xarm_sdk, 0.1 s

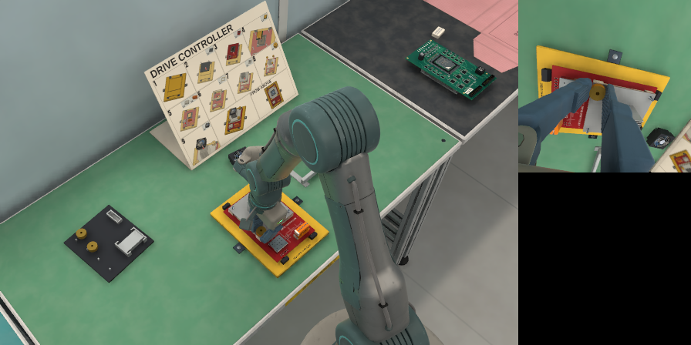R 458 -69 50, 11 1 -99, 99 2 11, 22. Base. Camera -120 407 1273, 46 -38 -80, -63 -78 1
arm.set_servo_cartesian([458.5, -68.7, 49.9, 173.5, -0.2, 91.5])
arm.set_gripper_position(211)
base.move(0.0, 0.0, 0.0)

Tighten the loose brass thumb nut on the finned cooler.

arm.set_servo_cartesian([458.5, -72.9, 49.8, 173.6, -0.2, 67.0])
arm.set_gripper_position(2)
